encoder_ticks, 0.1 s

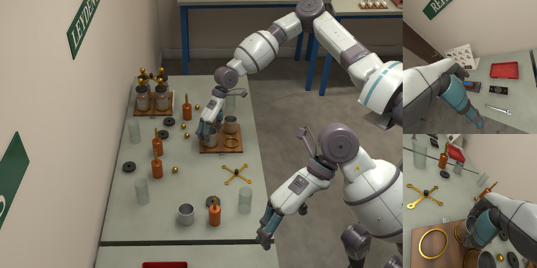R joints 86 113 -81 107 117 -29 -32, 457 -706 76, 0 -1 -100, 98 18 0, 49, tips 22 22 153, 30 92 155, 6 93 155. L joints 112 16 -49 97 46 -113 55, 777 -31 401, 0 0 -100, -100 0 0, 119, tips 22 14 152, 30 -130 154, 6 -130 154. Torso joints 394. Base. Camera 1322 352 1243, -46 -60 -65, -79 62 -1
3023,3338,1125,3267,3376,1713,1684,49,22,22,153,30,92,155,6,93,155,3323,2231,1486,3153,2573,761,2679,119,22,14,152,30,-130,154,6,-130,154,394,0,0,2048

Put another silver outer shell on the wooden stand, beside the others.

3022,3333,1117,3265,3376,1720,1680,35,22,38,151,30,82,153,6,86,153,3323,2231,1486,3153,2573,762,2679,119,22,14,152,30,-130,154,6,-130,154,394,0,0,2048
